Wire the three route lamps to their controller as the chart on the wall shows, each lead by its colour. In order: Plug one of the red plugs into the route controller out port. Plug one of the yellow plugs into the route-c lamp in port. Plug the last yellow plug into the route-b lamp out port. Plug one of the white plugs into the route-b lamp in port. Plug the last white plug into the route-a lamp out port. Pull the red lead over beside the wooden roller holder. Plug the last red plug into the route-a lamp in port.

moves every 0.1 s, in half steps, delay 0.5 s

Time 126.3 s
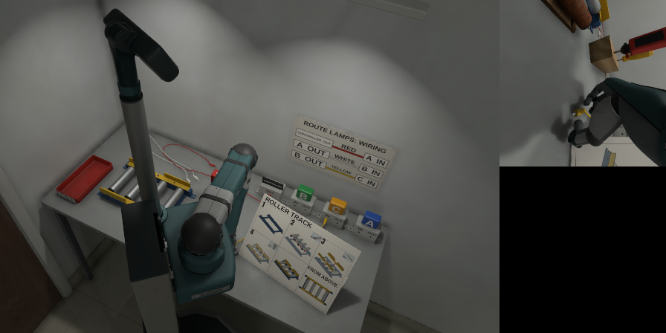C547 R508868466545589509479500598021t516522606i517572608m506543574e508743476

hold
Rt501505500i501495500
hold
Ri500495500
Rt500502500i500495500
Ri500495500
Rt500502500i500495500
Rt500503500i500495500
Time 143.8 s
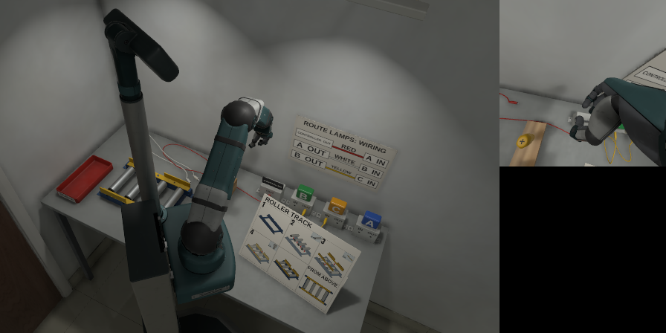C547 R524794543463593496570531565011t518529607i518565608m506543574e502683457

B457502434
R499498497 B453503427
B450503423
B449504420
B449504420
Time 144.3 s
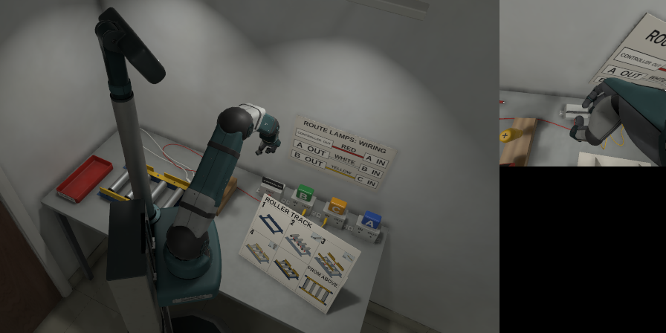C547 R533794530463593501578531555011t518529607i518565608m506543574e500683450

B450504422
B453503427
B456503432
B460503438
B466502446
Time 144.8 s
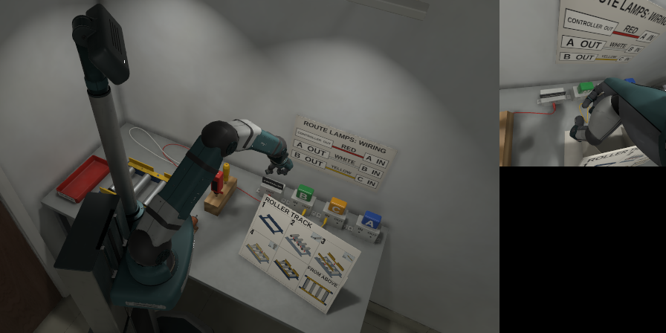C547 R543794502465593511590530531011t518529607i518565608m506543574e490683435

R500500500 B473502458
R502502502 B480501469
B487501481
B493501492
R500500500 B491501501
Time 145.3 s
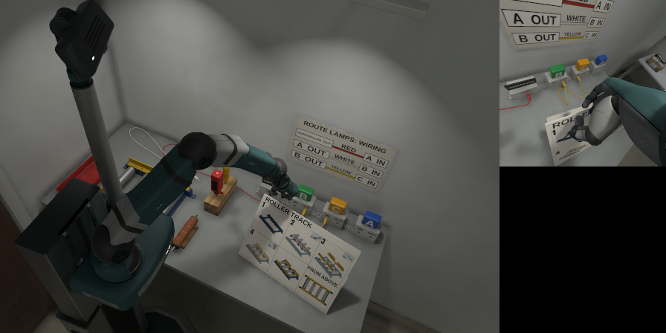C547 R545793474469593519595530507011t518529607i518565608m506543574e476683422

B479501510
R496498502 B464500520
B451499530
R492496504 B444499534
B441498534
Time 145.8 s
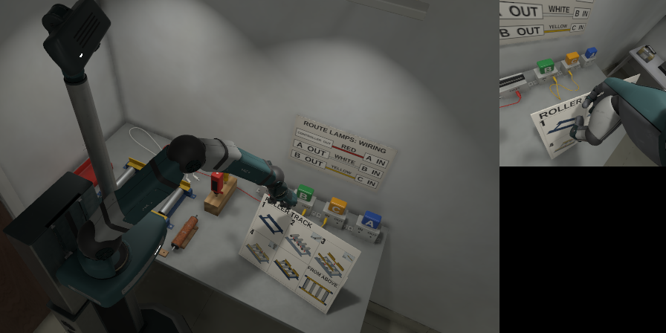C547 R544794467470593522595530500011t518529607i518565608m506543574e470683419

B444498534
B452499529
B464499521
R506502496 B478499514
R506502496
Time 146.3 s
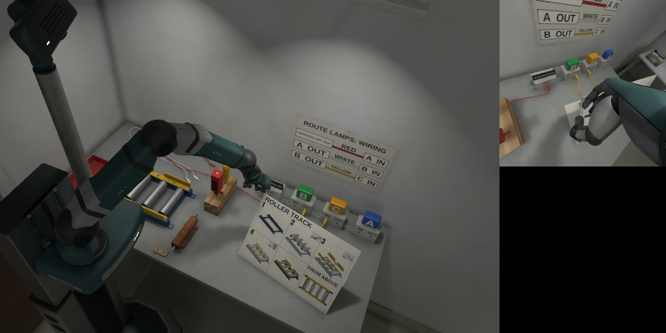C547 R517794487469593520595531507011t518529607i518565608m506543574e450683432

hold
hold
hold
hold
hold
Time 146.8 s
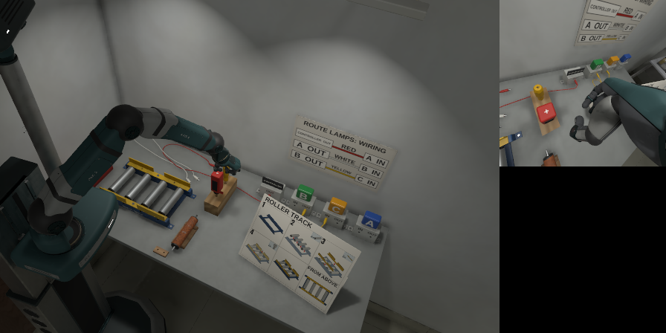C547 R492793504468593517594530514011t518529607i518565608m506543574e426683446

hold
B500500500 E507500
E530500
E562500
E593500
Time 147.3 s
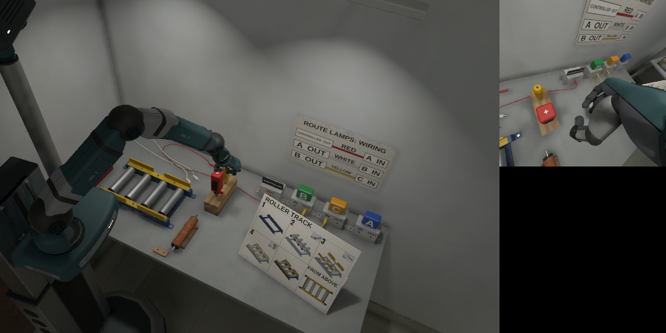C547 R493794504467593517594530514011t518529607i518565608m506543574e426683446

E610500
E607500
E583500
hold
hold
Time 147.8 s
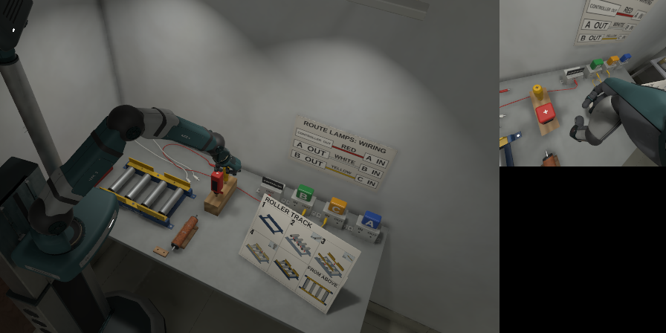C547 R493794503467593517594531514011t518529607i518565608m506543574e426683446

hold
hold
hold
hold
hold
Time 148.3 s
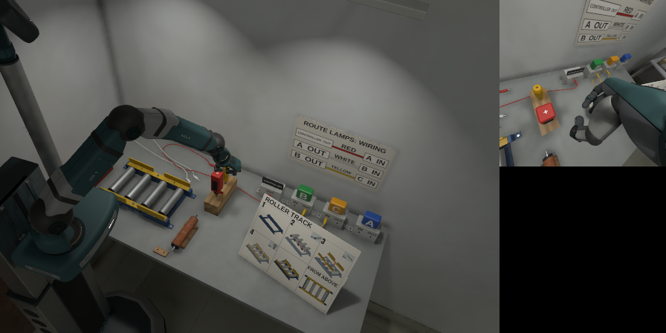C547 R493794503467593517594531514011t518529607i518565608m506543574e426683446

R494508513500494497500
R487516531500486494500
R480526549498478493500
R474536562498472490500
R471542569499468489500
R465548573500466487500
R464552574499466486500
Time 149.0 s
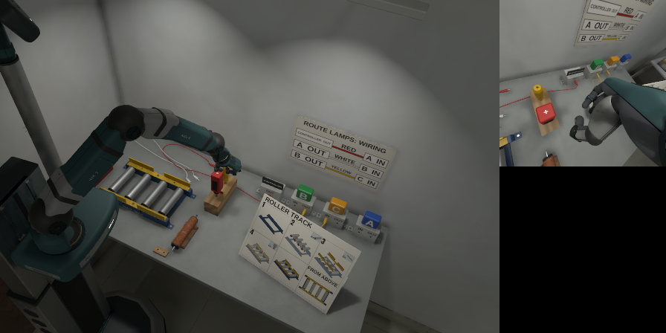C547 R492794504468593517594530516011t518529607i518565608m506543574e426683446

R462558573499466486500
R462564570500466484500
R461570569500466484500
R460578566500466484500
R460584563501468483500
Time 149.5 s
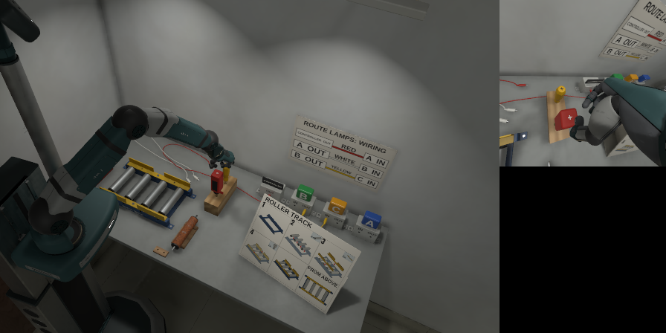C547 R486804520473596507589522539011t518529607i518565608m506543574e426691455

R460588557501468483500
R461590553501470483500
R463594550502472486500
R464596546502474486500
R472592537503478487500
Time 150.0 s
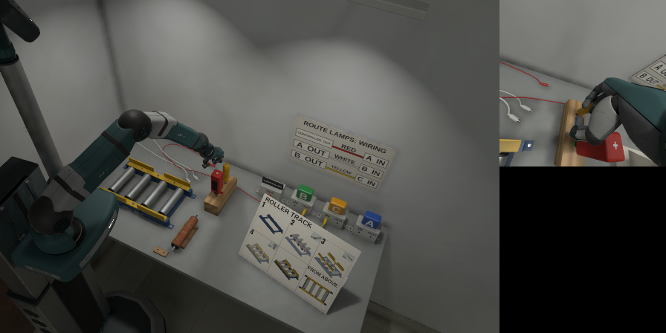C547 R477821538484599499575512565011t517529607i518565608m506543574e425705468

R480584527503484490500
R487566515502490494500
R492548506
R497524503
R500508500
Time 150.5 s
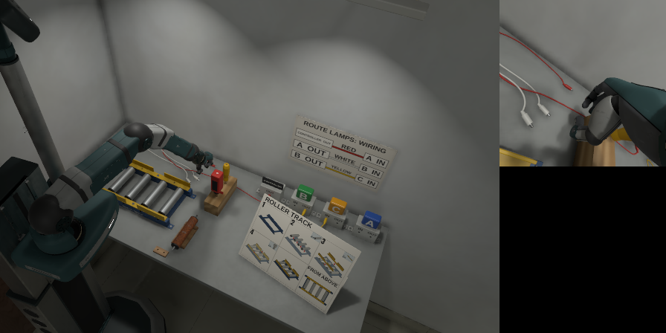C547 R468846551499600497556504583011t517529607i518565608m506543574e422728477

R500500500
R500500500500500500500
hold
hold
R493502502500496497500
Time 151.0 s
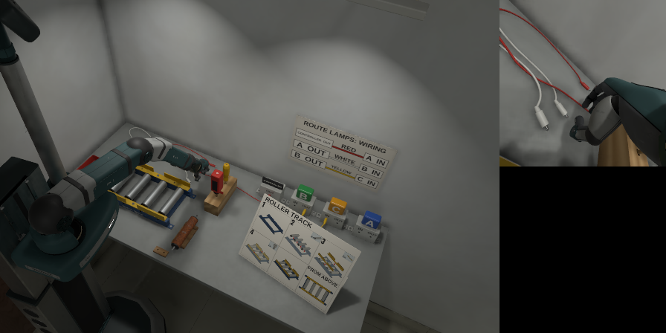C547 R465861555504600497549500587011t517529607i518565608m506543574e420744479

R485504506498492496500
R477510509497488495500
R474512512496484492500
R471518512496482492500
R474522512498486493500
